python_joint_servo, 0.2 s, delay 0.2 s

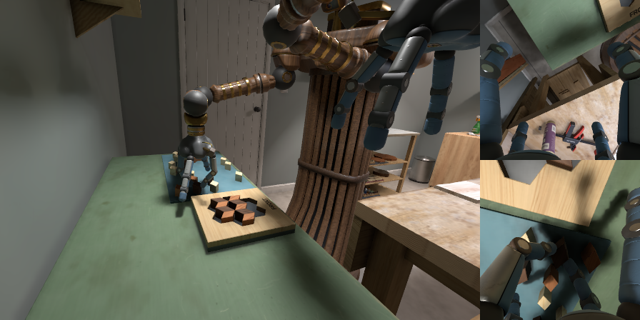R joints 28 75 -90 94 75 -91 111, 694 -47 50, 0 0 -100, 71 -71 0, 23, tips 0 -21 178, 134 0 168, 0 22 178, -136 0 166. L joints -19 102 81 96 -103 -98 11, 633 528 334, 0 0 -100, 0 -100 0, 195, tips 0 110 179, 110 0 179, 0 -110 179, -110 0 179. Torso joints 298. Base. Camera 1018 635 377, -58 -76 -30, -80 59 4
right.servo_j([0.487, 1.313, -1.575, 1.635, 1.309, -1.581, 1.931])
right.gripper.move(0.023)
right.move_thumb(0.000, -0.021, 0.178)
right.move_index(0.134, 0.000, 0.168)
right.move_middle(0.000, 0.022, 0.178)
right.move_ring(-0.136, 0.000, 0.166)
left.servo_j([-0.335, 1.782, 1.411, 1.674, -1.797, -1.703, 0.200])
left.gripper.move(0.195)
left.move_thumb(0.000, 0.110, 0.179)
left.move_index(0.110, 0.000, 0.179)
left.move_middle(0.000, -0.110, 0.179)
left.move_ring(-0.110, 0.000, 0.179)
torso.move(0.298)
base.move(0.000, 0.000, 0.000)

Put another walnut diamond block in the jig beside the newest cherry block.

right.servo_j([0.484, 1.361, -1.541, 1.658, 1.359, -1.616, 1.932])
right.gripper.move(0.009)
right.move_thumb(0.000, -0.011, 0.173)
right.move_index(0.129, 0.000, 0.171)
right.move_middle(0.000, 0.006, 0.170)
right.move_ring(-0.126, 0.000, 0.172)
